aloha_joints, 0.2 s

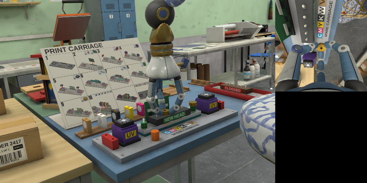R joints -10 26 36 122 -24 39 -93, 350 250 73, 1 0 -100, -90 43 0, 19, tips 0 -17 146, 16 8 146, -15 8 146. Torso joints 516. Base. Camera -181 703 304, 80 -55 -24, -59 -81 -8
[-0.172, 0.445, 0.633, 2.121, -0.415, 0.689, -1.619, 0.13, 0.000, -0.017, 0.146, 0.016, 0.008, 0.146, -0.015, 0.008, 0.146, 0.516, 0.000, 0.000, 0.000]

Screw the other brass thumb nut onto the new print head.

[-0.099, 0.499, 0.740, 2.049, -0.489, 0.771, -1.990, 0.03, 0.000, -0.003, 0.139, -0.003, -0.002, 0.135, 0.002, -0.001, 0.136, 0.516, 0.000, 0.000, 0.000]
